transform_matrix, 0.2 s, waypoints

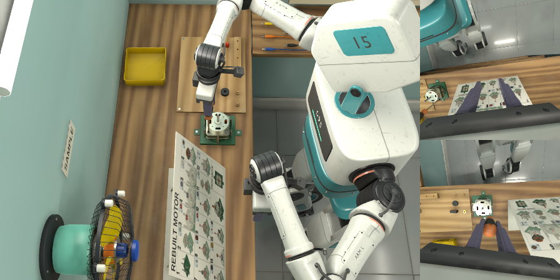R 417 -188 223, -1 0 -100, 35 94 0, 31. L 339 177 283, 0 0 -100, 16 99 0, 51. Base. Camera 526 628 1578, -6 -46 -89, -99 14 -1
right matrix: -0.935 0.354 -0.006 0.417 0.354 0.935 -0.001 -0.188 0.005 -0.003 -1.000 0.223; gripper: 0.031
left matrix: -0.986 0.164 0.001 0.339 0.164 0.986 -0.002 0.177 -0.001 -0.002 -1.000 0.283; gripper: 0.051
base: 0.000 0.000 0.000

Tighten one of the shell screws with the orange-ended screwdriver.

right matrix: -0.263 0.965 -0.005 0.420 0.965 0.263 0.003 -0.186 0.005 -0.004 -1.000 0.222; gripper: 0.022
left matrix: -0.986 0.164 0.000 0.339 0.164 0.986 -0.002 0.177 -0.001 -0.002 -1.000 0.283
